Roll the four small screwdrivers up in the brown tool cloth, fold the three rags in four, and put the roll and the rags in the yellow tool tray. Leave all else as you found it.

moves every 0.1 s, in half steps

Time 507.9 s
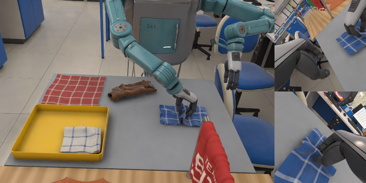C535 R555670458501600500600499498004t515534625i521556625m504550626e486607508 L600644477500600498501502600039t515481624i521426625m504426625e660596547

R506504499t500507499i500495500m500496499
Rt500503499i500495500
Ri500494499
Rt500507498i500497499m500497499
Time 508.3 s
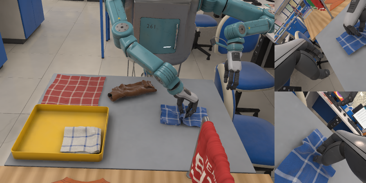C535 R556670458501600500600499498001t515534625i521551626m504548626e487607508 L600644477500600498501502600039t515481624i521426625m504426625e660596547

Rt501514496i500494497m500495498
Rt502520494i499491496m501494497
Rt502522493i499491496m501493497
Ri499491496
R500502500
R500498500m501494496
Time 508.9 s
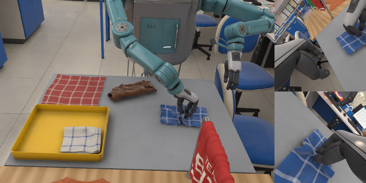C535 R556670458501600500600499498000t515534625i521549625m504547626e487607508 L600644478500600498501502600039t515481624i521426625m504426625e660596547

R500492500
R498482500e486484490
R498474500t502522493e484480489
R498470500e486484490
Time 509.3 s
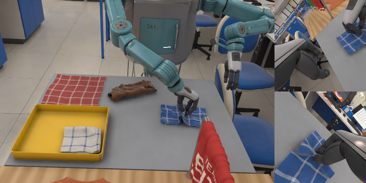C535 R556667458501600500600499498000t515534625i521549625m505548626e485604507 L600644477500600498501502600039t515481624i521426625m504426625e660596547

R500468500
R500466500i499490496
R498466500
R498466500
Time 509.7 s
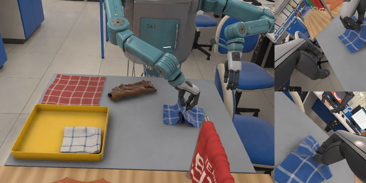C535 R556660458501600500600499498000t515534626i521549625m505548626e482601505 L600644477500600498501502600039t515481624i521426625m504426625e660596547

R498466500
R498468500
R498468500
R498466500
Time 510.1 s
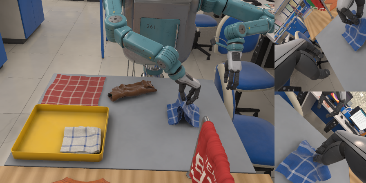C535 R555653458501600500600499498000t515535626i521549625m505548626e480598504 L600644477500600498501502600039t515481624i521426625m504426625e660596547

R498466500
R498466498
R496468499
R496468501
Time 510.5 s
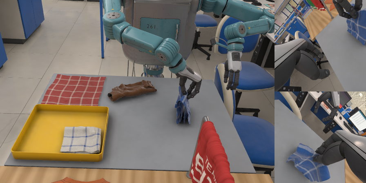C535 R555645458501600500600499498000t515535626i521549625m505548626e478594504 L600644477500600498501502600039t515481624i521426625m504426625e660596547

R498468500
R500480500
R500494500
hold
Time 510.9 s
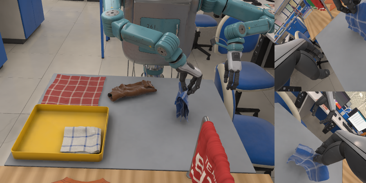C535 R554641458501600500600499498000t515535626i521549625m505548626e477592503 L600644477500600498501502600039t515481624i521426625m504426625e660596547

hold
hold
hold
hold
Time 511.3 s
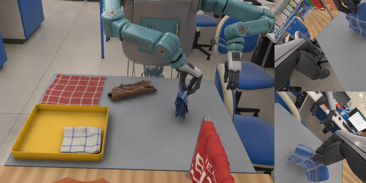C535 R554641458501600500600499498000t515535626i521549625m505548626e477592503 L600644477500600498501502600039t515481624i521426625m504426625e660596547

R495494497498504500500
R489486496498510500500e479482496
R480480494498516500500
R476476490498522500500
